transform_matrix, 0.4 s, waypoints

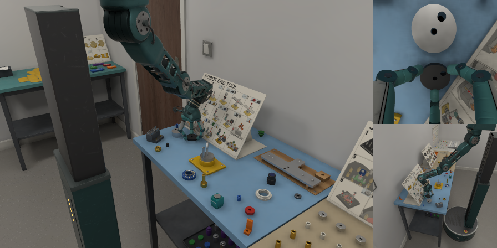R 444 228 867, 0 0 -100, 100 -7 0, 52, tips 0 -33 152, 29 17 152, -31 18 152. Base. Camera -245 -792 1529, 49 76 -44, 84 -55 -2
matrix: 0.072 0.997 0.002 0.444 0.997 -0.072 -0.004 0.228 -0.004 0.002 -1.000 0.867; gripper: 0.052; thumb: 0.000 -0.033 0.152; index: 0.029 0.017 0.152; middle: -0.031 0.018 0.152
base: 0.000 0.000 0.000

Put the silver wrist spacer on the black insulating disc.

matrix: 0.071 0.997 0.005 0.444 0.997 -0.071 0.000 0.229 0.000 0.005 -1.000 0.906; gripper: 0.037; thumb: 0.000 -0.017 0.147; index: 0.011 0.006 0.145; middle: -0.011 0.005 0.144
